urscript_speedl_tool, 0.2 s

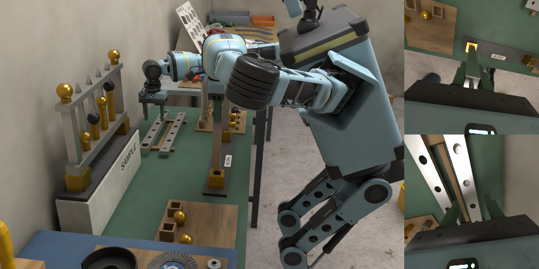R -199 645 1490, 0 100 1, -99 0 14, 58. L 48 463 1082, -1 100 0, 13 0 99, 25. Base. Camera 718, 0 44 90, 100 0 0

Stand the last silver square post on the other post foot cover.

speedl(in_tool([0.000, 0.000, 0.000, 0.00, 0.00, 0.00]), a=5) # right
rq_move(121) # right
speedl(in_tool([-0.005, 0.000, 0.021, 0.00, 0.00, 0.00]), a=5) # left
rq_move(254) # left
set_base([0.000, 0.000, 0.00])
